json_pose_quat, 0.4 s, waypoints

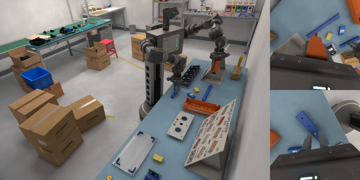R 442 -208 44, 0 0 -100, -100 3 0, 24. L 595 71 245, 0 -1 -100, -39 -92 1, 42. Base. Camera 1305 -1151 931, -70 42 -57, 55 83 -6
{"right": {"position": [0.442, -0.208, 0.044], "rotation": [0.002, 0.698, -0.716, 0.000], "gripper": 0.024}, "left": {"position": [0.595, 0.071, 0.245], "rotation": [0.003, 0.979, -0.202, 0.000], "gripper": 0.042}, "base": [0.000, 0.000, 0.000]}

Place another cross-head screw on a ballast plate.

{"right": {"position": [0.442, -0.207, 0.034], "rotation": [0.001, 0.698, -0.716, 0.001]}, "left": {"position": [0.595, 0.071, 0.246], "gripper": 0.032}}
